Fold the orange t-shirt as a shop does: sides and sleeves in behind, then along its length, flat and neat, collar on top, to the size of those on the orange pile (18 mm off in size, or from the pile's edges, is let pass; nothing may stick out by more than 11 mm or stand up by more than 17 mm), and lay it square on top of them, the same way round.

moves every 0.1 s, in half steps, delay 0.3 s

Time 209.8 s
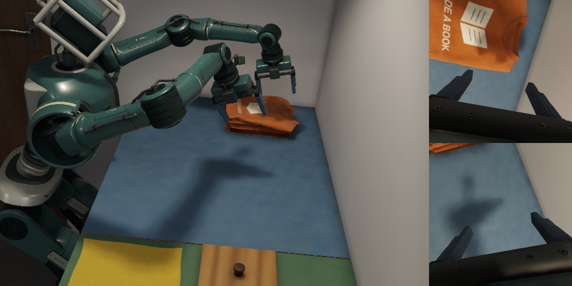C531 R540681580546588512586459469110e484637505 L572689642526596514597475492102e487645659

L493484553506498499500
L493488546504498498504
L496492531
L498496521503500499500
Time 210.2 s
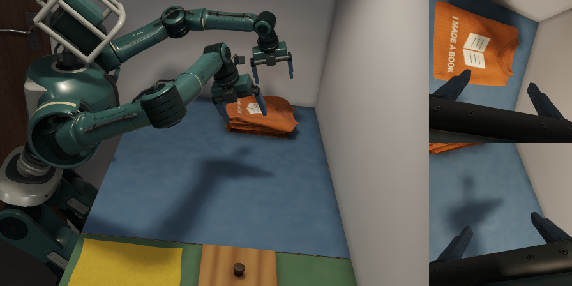C531 R540681580546588512586459469110e484637505 L570683656528594519596473492106e483641666

hold
hold
L500500500
hold
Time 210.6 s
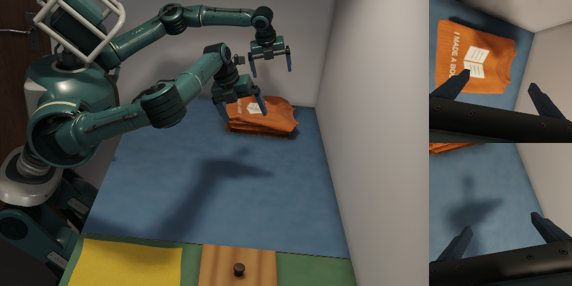C531 R540681580546588512586459469110e484637505 L569681664529593522596472492110e481640670

hold
hold
L500500500
hold
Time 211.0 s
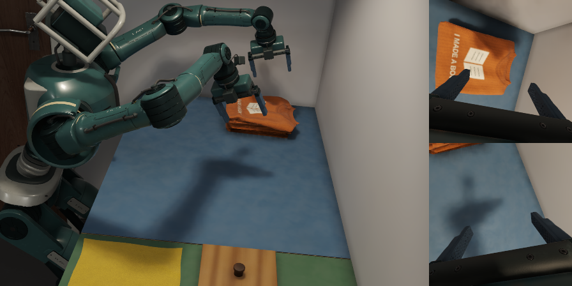C531 R540681580546588512586459469110e484637505 L569681664529593522596472492110e481640670

hold
hold
hold
hold
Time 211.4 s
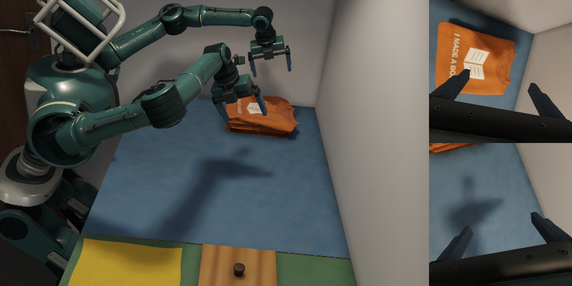C531 R540681580546588512586459469110e484637505 L569681664529593522596472492110e481640670

done
